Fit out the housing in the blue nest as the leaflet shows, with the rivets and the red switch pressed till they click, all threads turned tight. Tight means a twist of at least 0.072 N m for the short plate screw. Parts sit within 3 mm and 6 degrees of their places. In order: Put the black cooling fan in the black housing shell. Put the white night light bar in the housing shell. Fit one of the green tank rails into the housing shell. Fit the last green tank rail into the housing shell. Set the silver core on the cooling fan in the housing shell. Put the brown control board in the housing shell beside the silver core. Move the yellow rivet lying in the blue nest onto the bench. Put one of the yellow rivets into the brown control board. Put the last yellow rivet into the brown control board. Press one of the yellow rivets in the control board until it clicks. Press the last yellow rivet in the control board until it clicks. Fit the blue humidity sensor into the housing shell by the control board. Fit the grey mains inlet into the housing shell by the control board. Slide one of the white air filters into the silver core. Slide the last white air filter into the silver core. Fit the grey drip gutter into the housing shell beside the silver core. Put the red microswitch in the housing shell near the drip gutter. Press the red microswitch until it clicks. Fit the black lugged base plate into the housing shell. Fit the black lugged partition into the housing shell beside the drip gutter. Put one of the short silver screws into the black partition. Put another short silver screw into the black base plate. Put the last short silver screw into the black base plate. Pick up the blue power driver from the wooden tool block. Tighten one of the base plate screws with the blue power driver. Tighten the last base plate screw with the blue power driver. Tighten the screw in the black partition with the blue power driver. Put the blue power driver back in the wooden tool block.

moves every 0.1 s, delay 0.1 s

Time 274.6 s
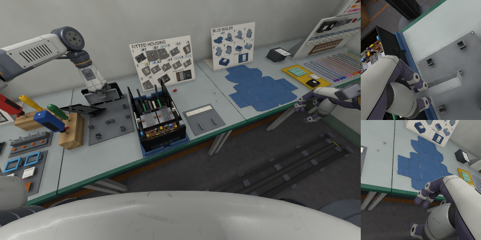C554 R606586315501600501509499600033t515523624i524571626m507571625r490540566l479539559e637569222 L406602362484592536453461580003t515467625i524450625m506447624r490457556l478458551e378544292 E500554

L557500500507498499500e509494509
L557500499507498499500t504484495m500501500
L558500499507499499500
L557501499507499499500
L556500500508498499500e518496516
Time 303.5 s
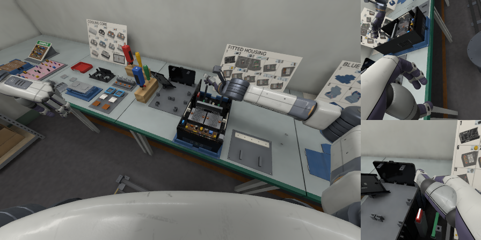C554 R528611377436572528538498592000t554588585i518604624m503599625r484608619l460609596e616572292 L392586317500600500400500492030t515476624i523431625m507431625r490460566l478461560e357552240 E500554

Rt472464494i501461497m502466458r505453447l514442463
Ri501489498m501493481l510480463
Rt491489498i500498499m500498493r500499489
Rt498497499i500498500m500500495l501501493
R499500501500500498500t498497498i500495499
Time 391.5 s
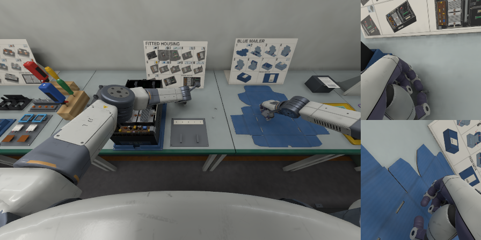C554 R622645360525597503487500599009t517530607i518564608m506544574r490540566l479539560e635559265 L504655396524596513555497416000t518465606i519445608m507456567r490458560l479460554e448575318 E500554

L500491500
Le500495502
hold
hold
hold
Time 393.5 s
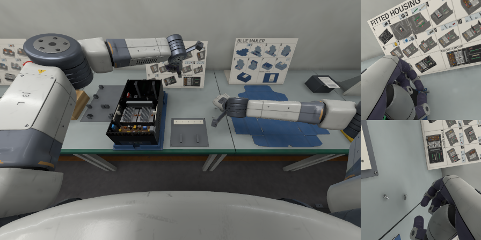C554 R557632360544585528447499585009t517530607i518564608m506544574r490540566l479539560e618562292 L497602394514599507533502406000t518465607i519446608m507457568r490458561l478460555e429542320 E500554

R440489498505489494500e461501533 L484499496500519509500
R440488498505489494500e458501531 L484500496500518510500
R440488498505489494500e456499529 L483501495501518509500
R441488498505489495500e454499526 L483500495502518509500
R440489498506488495500e453500523 L483500495502518509500
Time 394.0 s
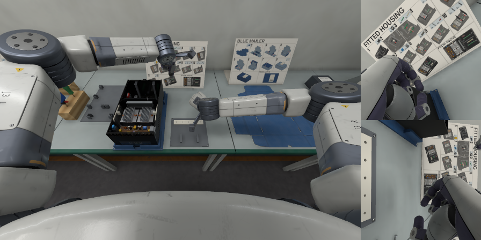C554 R524625360546577545430500571009t517530607i518564608m506544574r490540566l479539560e598563308 L487601392498600506498506400000t518465607i519446608m507457568r490458561l478460555e419539317 E500554

R440489498506488495500e453500519 L483500495503518509500e480493491
R441489498506488496500e451497517 L483501495503518508500
R441488498507489496500 L483500494504519508500
R441488499507489496500 L482500494505519508500
R443489498506489496500 L482500494505518508500
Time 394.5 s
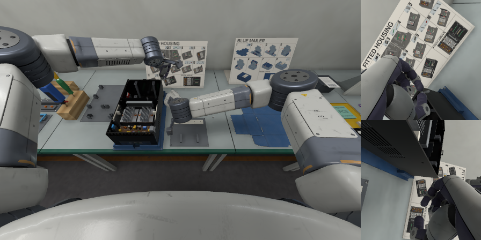C554 R494619360541568561417499556009t517530607i518564608m506544574r490540566l479539560e574561318 L478601390486598514465508407000t518465607i519446608m507457568r490458561l478460555e409537313 E500554

R446490498506489496500e456495505 L483501494505518507500
R456492499505491497500e465493503 L483500494506518507500
R469494500504494498500 L482501494507518507500e479496487
R484497500 L482500494507518506500
R494498499501498500500 L483500495507518506500
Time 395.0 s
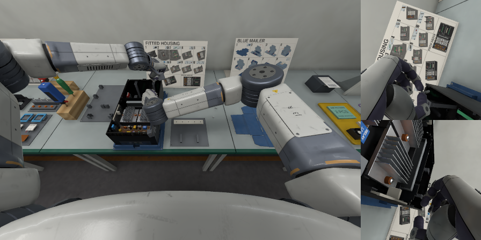C554 R470614360535559573410501543009t517530607i518564608m506544574r490540566l479539560e555560321 L469601387480594529437511423000t518465607i519446608m507457568r490458561l478460555e399536308 E500554

L482501494508518505500
R500500500 L481501494508518505500
L480501494508518504500
L480501494508519503500
L481501494508518503500
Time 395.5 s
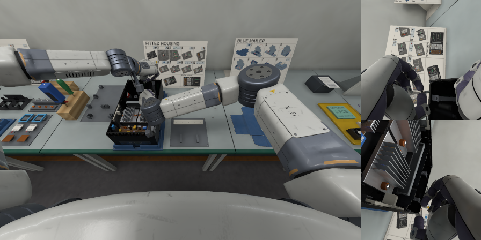C554 R468614359533559574409500541009t517530607i518564608m506544574r490540566l479539560e553560321 L460601385484586548415513448000t518465607i519446608m507457568r490458561l478460555e387536300 E500554

L482501494508518503500e486493484
L485501495508515502500e491491488
L487501497506512501500e491498490
L489501498505510500500
L489502497505511500500
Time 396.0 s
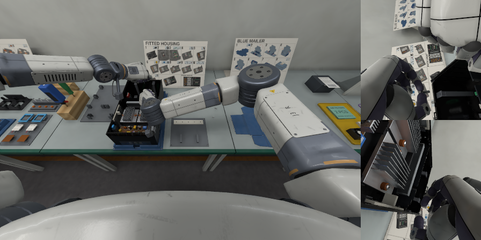C554 R468614359533559574409500541009t517530607i518564608m506544574r490540566l479539560e553560321 L452601383496579561404514475000t518465607i519446608m507457568r490458561l478460555e381533293 E500554

L485502496507513501500
L482501495509516501500
L481501495510518500500t501496498i500503498m500500499r500500499
L480504495510519500500i500504498l501499499
L480508496510519500500t501495498m500499498r499500498
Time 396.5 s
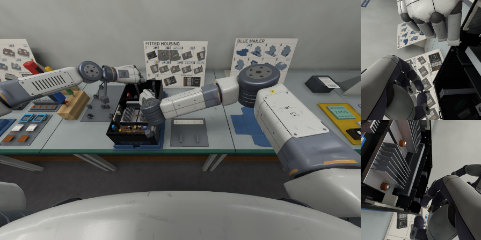C554 R468614359533559574409500541009t517530607i518564608m506544574r490540566l479539560e554560320 L447602382509572569401515497000t518465607i519446608m507457568r490458561l478460555e372555284 E500554

L481514496510518500500m500499498r499499498l500499498
L486528497508514500500m500499498r500499498e502524497
L491539499506510500500m500500498e505525500
L496539500t501496498m500500499e507526501
L499530500t500497499i500503498m500500501r500501501e506522500
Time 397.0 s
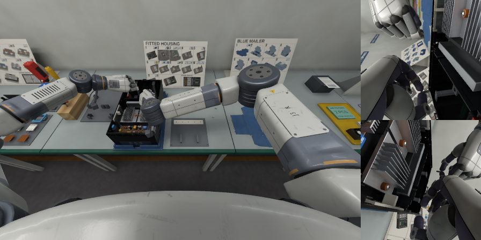C554 R468614360533559574409500541009t517530607i518564608m506544574r490540566l479539560e553560321 L438612380530561574405514528000t518464607i519446608m507455565r490457558l478459553e371569280 E500554

L500516500500500501500m500500502l501501501e503512499
Li501503498m500501502r500501502l501501502
Lm500501502
hold
hold
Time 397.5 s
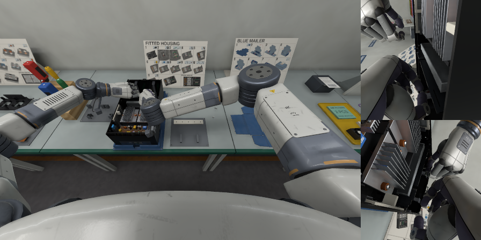C554 R468614359533559574409500541009t517530607i518564608m506544574r490540566l479539560e553560321 L438619380531560574405513529000t518464607i519446608m507456567r490459560l479460554e372575280 E500554

L499500499
L499501499
L499502498
L499503498
hold
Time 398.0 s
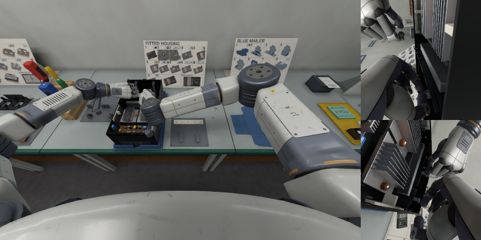C554 R468614359533559574409500541009t517530607i518564608m506544574r490540566l479539560e553560321 L437620379531560574405513529000t518464607i519446608m507457568r490459560l479460554e372575279 E500554

L499502499
L500502500
hold
L501502500e502506499
L500502500e502507499
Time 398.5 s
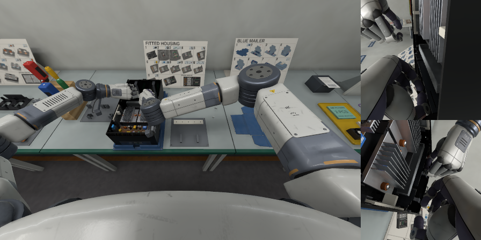C554 R468614359533559574409500541009t517530607i518564608m506544574r490540566l479539560e553560321 L437620379531560574405513529000t518464607i519446608m507457568r490459560l479460554e372575279 E500554

L499503500e501505498
L498501501
L499500500
hold
L501500499
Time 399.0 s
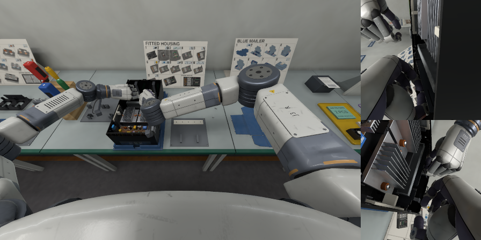C554 R468614359533559574409500541009t517530607i518564608m506544574r490540566l479539560e553560321 L437622379531560574405513529000t518464607i519446608m507457568r490459560l479460554e373577279 E500554

L502500499
hold
L500501501
L499501502
hold
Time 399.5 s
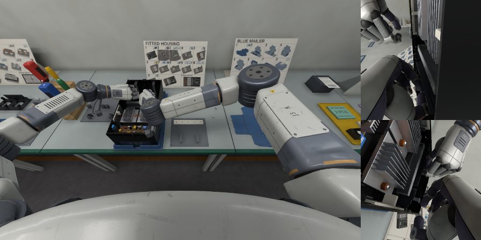C554 R468614359533559574409500541009t517530607i518564608m506544574r490540566l479539560e553560321 L437622379531560574405513529000t518464607i519446608m507457568r490459560l479460554e373577279 E500554

L499500501
L499500500
L500500499
L500500498
hold
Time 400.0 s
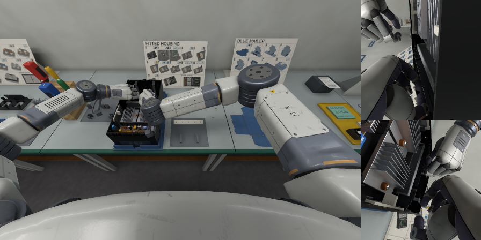C554 R468614359533559574409500541009t517530607i518564608m506544574r490540566l479539560e553560321 L437622379531560574405513529000t518464607i519446608m507457568r490459560l479460554e373577279 E500554

L501501500
hold
L502501501
L501500501
L500500501
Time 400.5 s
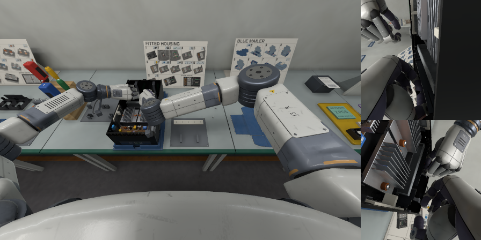C554 R468614359533559574409500541009t517530607i518564608m506544574r490540566l479539560e553560321 L437622379531560574405513529000t518464607i519446608m507457568r490459560l479460554e373577279 E500554

L498500500
L498500500
hold
L500501499
L501501499
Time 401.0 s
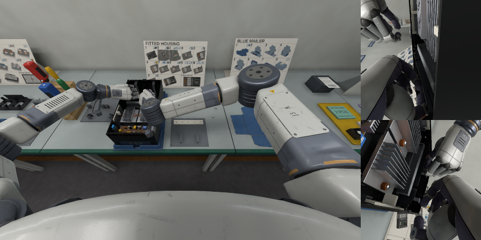C554 R468614359533559574409500541009t517530607i518564608m506544574r490540566l479539560e553560321 L437622379531560574405513529000t518464607i519446608m507457568r490459560l479460554e373577279 E500554

L502501498
L501501499
L500501500
L499501502
L500501503
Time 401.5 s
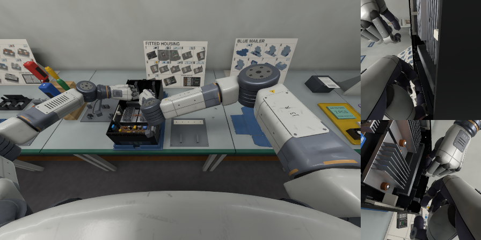C554 R468614360533559574409500541009t517530607i518564608m506544574r490540566l479539560e553560321 L437622379531560574405513529000t518464607i519446608m507457568r490459560l479460554e373578278 E500554

L500500502
L500500500
hold
L500500499
hold
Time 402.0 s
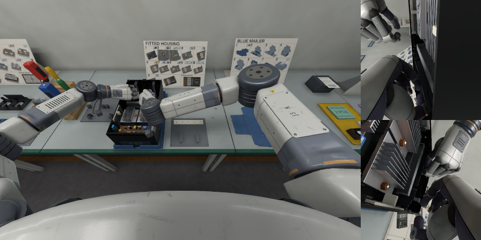C554 R468614359534559574409500541009t517530607i518564608m506544574r490540566l479539560e553560321 L437622379531560574405513529000t518465607i519446608m507457568r490459560l479460554e373578279 E500554

hold
hold
hold
L500499500
hold
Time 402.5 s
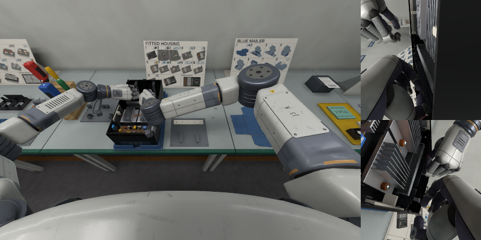C554 R468614359533559574409500541009t517530607i518564608m506544574r490540566l479539560e553560321 L437622379531560574405513529000t518465607i519446608m507457568r490459560l479460554e373578279 E500554

L500499500
L499499499
L499500499
hold
L501501500
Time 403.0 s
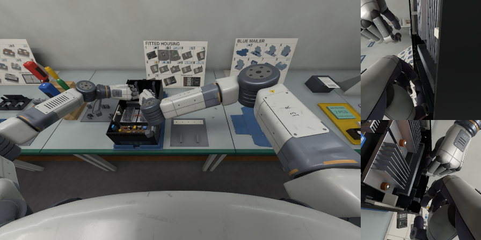C554 R468614359533559574409500541009t517530607i518564608m506544574r490540566l479539560e553560321 L437622379531560574405513529000t518465607i519446608m507457568r490459560l479460554e373578278 E500554

L502500501
L503500501
L501500501
L499500501
L498500501
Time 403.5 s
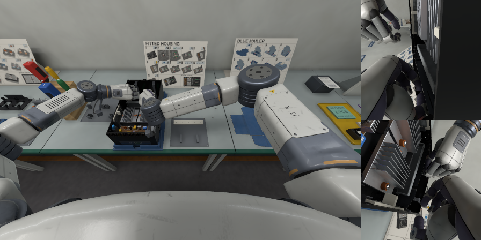C554 R468614359534559574409500541009t517530607i518564608m506544574r490540566l479539560e553560321 L437622379531560574405513529000t518465607i519446608m507457568r490459560l479460554e373578279 E500554

L498500501
L499500500
L500500498
L501500497
hold
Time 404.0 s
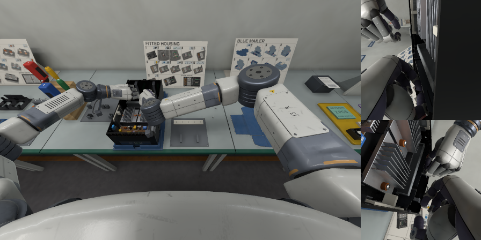C554 R468614359533559574409500541009t517530607i518564608m506544574r490540566l479539560e553560320 L437622379531560574405513529000t518465607i519446608m507457568r490459560l479460554e373578279 E500554

L501500500
L501501501
L501501502
L500500502
hold
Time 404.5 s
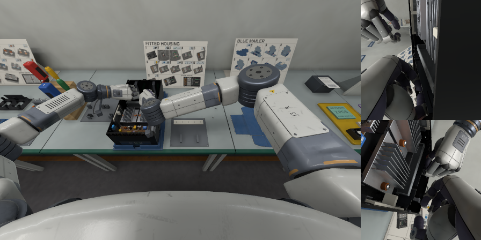C554 R468614359534559574409500541009t517530607i518564608m506544574r490540566l479539560e553560321 L437622379531560574405513529000t518465607i519446608m507457568r490459560l479460554e373578279 E500554

L499500500
L498500499
hold
L500500499
L501501499
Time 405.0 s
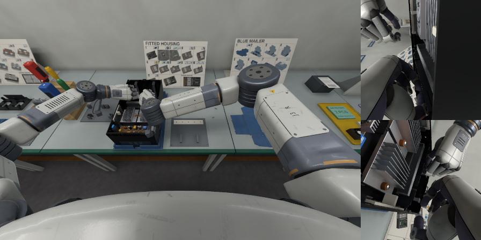C554 R468614359533559574409500541009t517530607i518564608m506544574r490540566l479539560e553560321 L437622379531560574405513529000t518465607i519446608m507457568r490459560l479460554e373578278 E500554

L502501499
L502501500
hold
L500500502
L499500502
